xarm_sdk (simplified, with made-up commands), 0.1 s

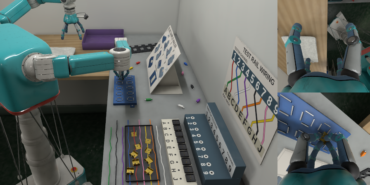R 523 -203 59, -2 0 -100, 83 56 -1, 22, tips 0 -18 123, 11 0 120, 0 18 123, -11 0 120. L 410 88 275, 0 0 -100, 0 -100 0, 126, tips 0 73 123, 73 0 123, 0 -73 123, -73 0 123. Base. Camera -362 -1168 870, 60 55 -58, 69 -73 2
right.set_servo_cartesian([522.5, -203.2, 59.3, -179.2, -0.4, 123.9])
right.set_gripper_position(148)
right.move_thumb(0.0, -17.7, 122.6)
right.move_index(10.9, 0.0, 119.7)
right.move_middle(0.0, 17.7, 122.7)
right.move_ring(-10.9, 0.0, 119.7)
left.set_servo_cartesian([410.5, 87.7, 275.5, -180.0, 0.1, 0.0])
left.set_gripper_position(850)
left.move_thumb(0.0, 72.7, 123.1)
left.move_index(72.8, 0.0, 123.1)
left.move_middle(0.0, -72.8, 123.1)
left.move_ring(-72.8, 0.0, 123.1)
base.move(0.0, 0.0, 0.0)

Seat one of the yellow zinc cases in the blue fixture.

right.set_servo_cartesian([541.3, -169.2, 54.8, -179.9, -0.4, 134.4])
right.set_gripper_position(49)
right.move_thumb(0.0, -12.5, 120.4)
right.move_index(10.7, 0.0, 119.0)
right.move_middle(0.0, 9.9, 119.4)
right.move_ring(-10.7, 0.0, 119.0)
left.set_servo_cartesian([410.3, 87.5, 275.8, -180.0, 0.1, 0.0])
